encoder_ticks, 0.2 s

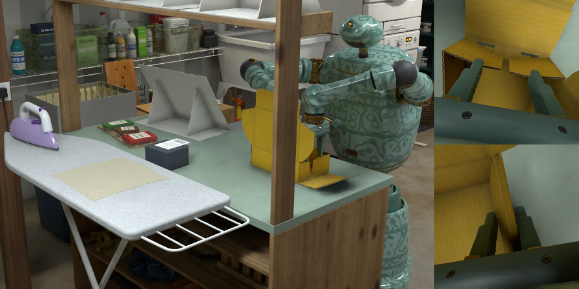R joints 112 22 -106 105 -144 98 57, 573 -93 858, 44 -14 -88, -4 -99 14, 26. L joints 130 23 -123 88 -87 84 118, 563 130 904, -2 -1 -100, 100 -3 -2, 61. Torso joints 204. Base. Camera 2169 1445 1614, -63 -71 -31, -75 66 0
3320,2302,845,3239,405,3162,2700,26,3532,2308,652,3054,1055,3005,3388,61,204,0,0,2048

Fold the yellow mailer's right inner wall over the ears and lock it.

3326,2304,835,3242,401,3167,2693,20,3525,2307,650,3053,1053,3000,3389,61,204,0,0,2048
